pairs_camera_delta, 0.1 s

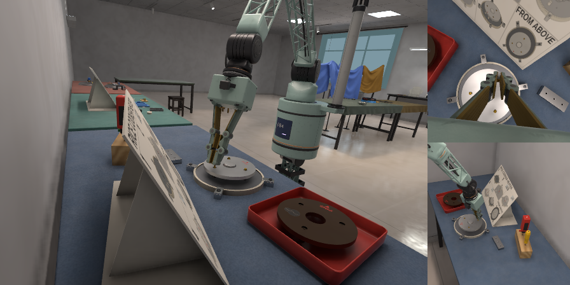R 4 44 709, -26 96 1, -84 -23 50, 7. Camera 336, 8 -95 -30

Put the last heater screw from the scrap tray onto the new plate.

position x=+0 y=+5 z=+2 grip=-7
